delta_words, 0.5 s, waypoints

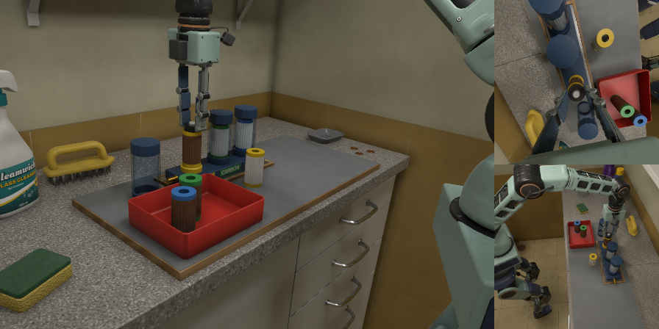R -101 230 847, 1 100 0, 75 0 -66, 37. Base. Camera 1268, 3 36 93, 100 -7 0

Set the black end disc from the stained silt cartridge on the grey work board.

R right 4 up 30 near 3 tipaway 0 close 6
